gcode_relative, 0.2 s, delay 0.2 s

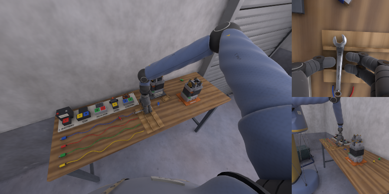R 696 -37 16, 0 0 -100, -93 -38 1, 21, tips 0 -23 158, 15 21 160, -15 21 160. Base. Head -4 47. Camera 137 -9 795, 67 -4 -74, -6 -100 0

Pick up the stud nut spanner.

G91 G1 X0.1 Y-0.2 Z-2.6 A0.0 B0.0 C0.0 S20.9
